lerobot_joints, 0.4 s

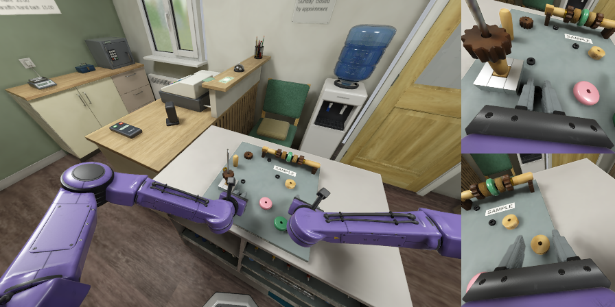R joints 103 58 54 140 -11 114 83, 455 -259 66, 69 -39 -61, -49 -87 0, 56. L joints 91 29 64 121 -4 73 78, 498 -16 37, 75 -33 -58, -40 -92 0, 20. Torso joints 745. Base. Camera 133 5 607, 73 5 -68, 6 -100 0
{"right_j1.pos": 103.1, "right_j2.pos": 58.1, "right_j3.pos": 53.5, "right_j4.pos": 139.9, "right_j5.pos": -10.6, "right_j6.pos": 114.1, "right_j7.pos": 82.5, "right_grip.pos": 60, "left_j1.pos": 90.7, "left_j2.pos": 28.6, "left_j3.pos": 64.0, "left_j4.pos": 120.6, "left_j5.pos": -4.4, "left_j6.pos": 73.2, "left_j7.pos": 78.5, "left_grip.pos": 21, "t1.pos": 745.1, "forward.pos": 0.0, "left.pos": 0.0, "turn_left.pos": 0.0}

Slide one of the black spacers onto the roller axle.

{"right_j1.pos": 103.1, "right_j2.pos": 58.1, "right_j3.pos": 53.5, "right_j4.pos": 140.0, "right_j5.pos": -10.6, "right_j6.pos": 114.2, "right_j7.pos": 82.5, "right_grip.pos": 60, "left_j1.pos": 94.6, "left_j2.pos": 30.4, "left_j3.pos": 66.0, "left_j4.pos": 123.5, "left_j5.pos": 0.8, "left_j6.pos": 72.8, "left_j7.pos": 75.7, "left_grip.pos": 0, "t1.pos": 745.2, "forward.pos": 0.0, "left.pos": 0.0, "turn_left.pos": 0.0}
